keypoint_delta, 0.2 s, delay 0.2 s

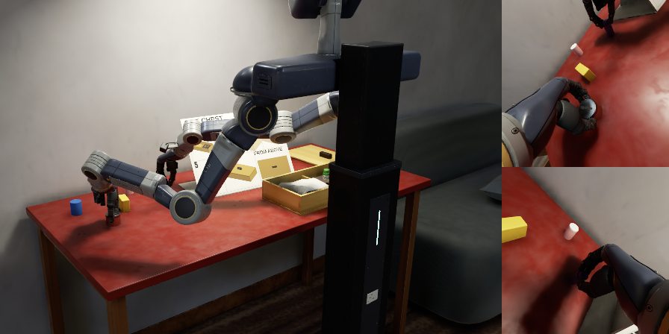R -297 636 1758, -5 100 4, -76 -6 65, 15, tips 15 31 124, 24 60 125, 6 61 125, -10 40 63, -21 39 57. L -432 655 1510, -1 100 6, 16 6 -99, 40, tips 15 -18 124, 24 -73 125, 6 -72 125, -10 -40 63, -21 -39 57. Base. Camera 1452, 0 31 95, 100 0 0

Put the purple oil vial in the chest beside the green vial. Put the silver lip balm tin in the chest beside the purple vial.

R500464500488499509510501490t501507498i499496499m500496499r500500496l500500497 L500463500498500515503502484t501489498i499507499m500506498r500500496l500499497 B500500500
